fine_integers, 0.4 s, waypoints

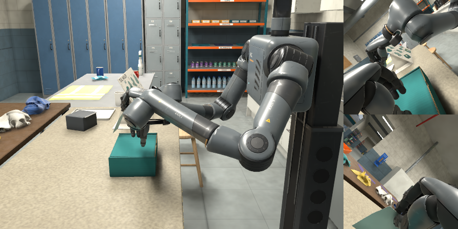R 630 -102 973, 58 -31 -76, 75 -15 64, 0, tips 17 41 122, 24 52 124, 6 54 123, -13 49 120. L 540 94 918, 4 -37 -93, -17 91 -37, 31, tips 17 -23 123, 26 -71 124, 6 -70 124, -15 -71 121. Base. Camera 413 1154 1325, 2 -96 -29, -100 -2 0
62975,-10227,97279,19566,14982,3832,0,1664,4079,12193,2389,5165,12436,560,5375,12342,-1277,4914,12030,53978,9432,91802,-2770,30694,-5941,3118,1678,-2280,12336,2568,-7059,12448,560,-7035,12399,-1470,-7071,12122,0,0,0

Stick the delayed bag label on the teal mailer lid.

58490,-2383,96570,18641,16065,3648,0,1964,5279,11793,2292,4101,11964,560,4854,12096,-1277,4814,11930,53967,9444,91818,-2768,30689,-5948,3134,1683,-2261,12405,2559,-7067,12445,560,-7014,12427,-1505,-7061,12127,5,0,0
